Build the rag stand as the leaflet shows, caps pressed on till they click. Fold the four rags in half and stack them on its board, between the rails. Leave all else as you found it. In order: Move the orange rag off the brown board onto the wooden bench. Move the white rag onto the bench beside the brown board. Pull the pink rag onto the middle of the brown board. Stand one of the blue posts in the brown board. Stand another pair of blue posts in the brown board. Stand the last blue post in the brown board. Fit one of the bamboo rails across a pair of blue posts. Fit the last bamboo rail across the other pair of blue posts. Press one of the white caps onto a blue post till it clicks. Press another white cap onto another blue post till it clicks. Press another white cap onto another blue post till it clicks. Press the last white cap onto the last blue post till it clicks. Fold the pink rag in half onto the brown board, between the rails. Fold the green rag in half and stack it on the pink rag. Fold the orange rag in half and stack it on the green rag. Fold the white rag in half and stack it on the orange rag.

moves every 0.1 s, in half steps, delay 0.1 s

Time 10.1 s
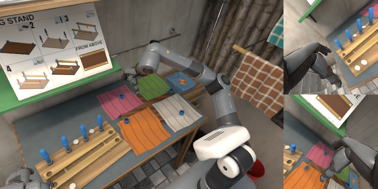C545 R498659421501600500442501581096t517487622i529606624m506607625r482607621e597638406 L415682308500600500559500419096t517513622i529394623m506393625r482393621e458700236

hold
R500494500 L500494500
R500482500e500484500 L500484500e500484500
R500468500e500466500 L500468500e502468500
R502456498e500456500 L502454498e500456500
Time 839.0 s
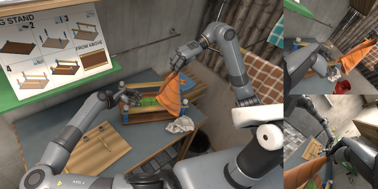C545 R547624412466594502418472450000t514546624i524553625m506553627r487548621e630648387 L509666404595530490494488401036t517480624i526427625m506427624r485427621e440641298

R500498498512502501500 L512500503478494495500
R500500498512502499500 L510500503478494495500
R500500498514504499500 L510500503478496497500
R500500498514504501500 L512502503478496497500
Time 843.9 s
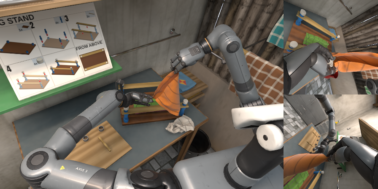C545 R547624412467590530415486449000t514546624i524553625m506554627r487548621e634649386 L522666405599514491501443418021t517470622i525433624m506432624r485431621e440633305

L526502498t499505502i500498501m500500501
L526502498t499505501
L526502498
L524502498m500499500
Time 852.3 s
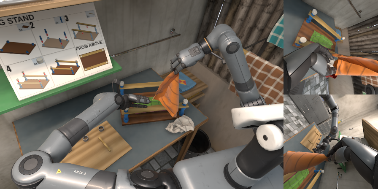C545 R548624411469590531416489447000t514546624i524553625m506554627r487548621e634648386 L517665402599513501509433426026t516475624i525432625m506432625r485431621e439628300

R502500500474496498500 L494496500
R500500500474498500500 L494498500500502500500
R500500500474498500500 L494498500
R502500500474496498500 L496498500500502502500
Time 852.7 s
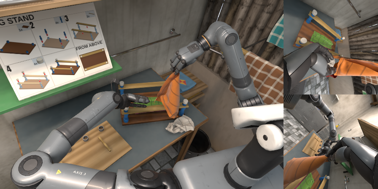C545 R548624411470595512417480448000t514546624i524553625m506553627r487548621e631647387 L516664402599513499508433426026t516475624i525432625m506432625r485431621e439628299

R502500500474496498500 L496496500
R502500500474496500500 L494496500500502500500
R500500502474496500500 L494498498
R500500502476496499500 L494498498498502500500
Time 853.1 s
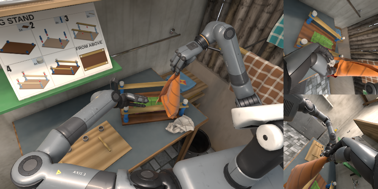C545 R548624410470595492418470451000t514546624i524553625m506553627r487548621e629647388 L515663402599513498508433426026t516475624i525432625m506432625r485431621e439628299

R500500500476496499500 L494498500
R502500500474496498500 L494498500500502500500
R502500500474496498500 L496498500
R502502500474496500500 L496496500500502500500
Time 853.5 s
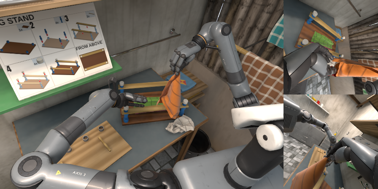C545 R548624410472592473419462455000t514546624i524553625m506554627r487548621e626647388 L514663402599513497507433426026t516475624i525432625m506432625r485431621e439628299

R500502500476498500500 L496496500
R500502500480498499500 L496498500
R500500498486498499500 L496498500500502500500
R500500500490498499500
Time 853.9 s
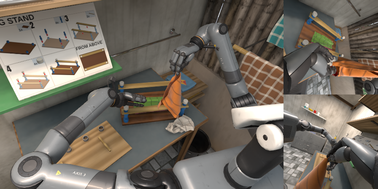C545 R548624409473586457420455460000t514546624i524553625m506553627r487548621e624648388 L513663402599513496506433426026t516475624i525432625m506432625r485431621e439628299

hold
hold
hold
hold
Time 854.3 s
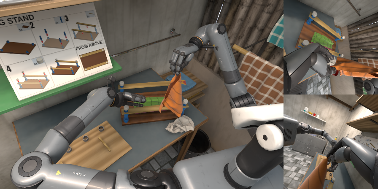C545 R548624409473584453420453462000t514546624i524553625m506553627r487548621e623648388 L512662402599513495505433426026t516475624i525432625m506432625r485431621e439628299

hold
hold
hold
hold
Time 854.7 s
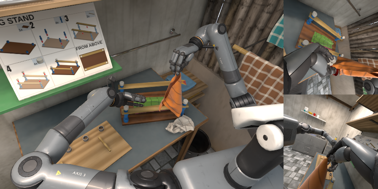C545 R548624409473584453420453462000t514546624i524553625m506553627r487548621e623648388 L512662402599513495505433426026t516475624i525432625m506432625r485431621e439628299

hold
hold
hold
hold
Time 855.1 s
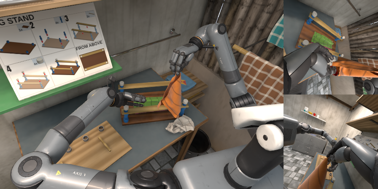C545 R548624409473584453420453462000t514546624i524553625m506553627r487548621e623648388 L512662402599513495505433426026t516475624i525432625m506432625r485431621e439628299

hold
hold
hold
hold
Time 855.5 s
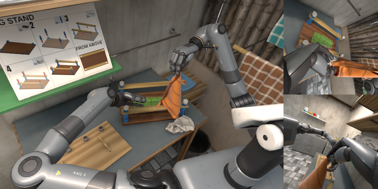C545 R548624409473584453420453462000t514546624i524553625m506553627r487548621e623648388 L512662402599513495505433426026t516475624i525432625m506432625r485431621e439628299

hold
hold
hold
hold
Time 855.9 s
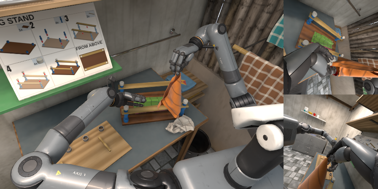C545 R548624409473584453420453462000t514546624i524553625m506553627r487548621e623648388 L512662402599513495505433426026t516475624i525432625m506432625r485431621e439628299

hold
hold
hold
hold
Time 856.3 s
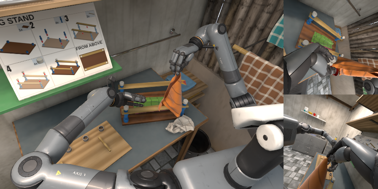C545 R548624409473584453420453462000t514546624i524553625m506553627r487548621e623648388 L512662402599513495505433426026t516475624i525432625m506432625r485431621e439628299

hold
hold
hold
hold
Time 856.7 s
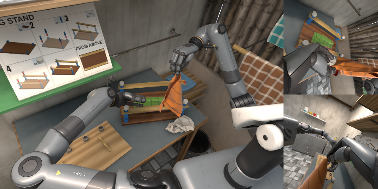C545 R548624409473584453420453462000t514546624i524553625m506553627r487548621e623648388 L512662402599513495505433426026t516475624i525432625m506432625r485431621e439628299

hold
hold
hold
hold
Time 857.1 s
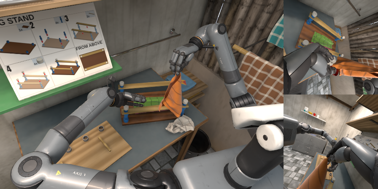C545 R548624409473584453420453462000t514546624i524553625m506553627r487548621e623648388 L512662402599513495505433426026t516475624i525432625m506432625r485431621e439628299

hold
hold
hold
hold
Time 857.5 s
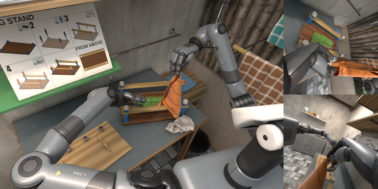C545 R548624409473584453420453462000t514546624i524553625m506553627r487548621e623648388 L512662402599513495505433426026t516475624i525432625m506432625r485431621e439628299

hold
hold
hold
R500500498504500500500 L500498498502500500500
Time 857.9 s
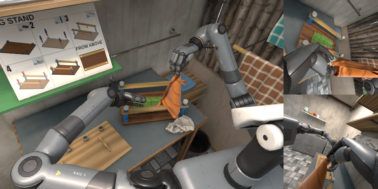C545 R548624409473584453420453462000t514546624i524553625m506553627r487548621e623648388 L512662402599513495505433426026t516475624i525432625m506432625r485431621e439628299

R500500498510500501500 L502494498506500502500
R500498500518500501500 L506490498510500505500e500486496
R500496500524500503500 L508488499510500507500
R500498500524500503500e518488501 L508488497510502505500
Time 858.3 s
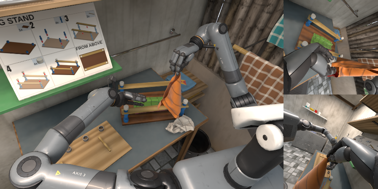C545 R548624409472588462421457457000t514546624i524553625m506553627r487548621e624648388 L513661402599516496507437423026t516475624i525432625m506432625r485431621e439627299

R500498500524502501500e528480502 L508490497512502505500
R500498500524502501500 L506488498512500507500
R500498500526500502500 L508488499512500507500
R498498500526500504500 L508488499512500505500
